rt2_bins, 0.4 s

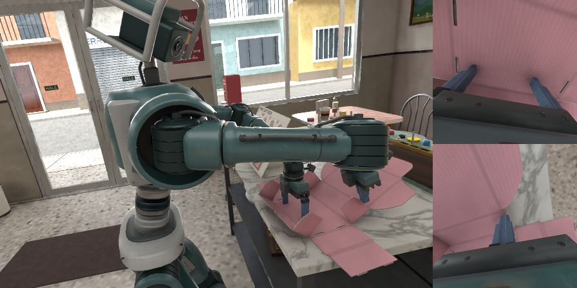R 591 -115 85, 32 3 -95, -8 -99 -6, 0. L 428 16 15, 0 0 -100, 2 -100 0, 110. Base. Camera 14 -673 530, 22 93 -30, 96 -26 -11

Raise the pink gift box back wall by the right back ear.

0 123 127 129 128 130 126 255 128 128 128 128 128 128 0 128 128 128
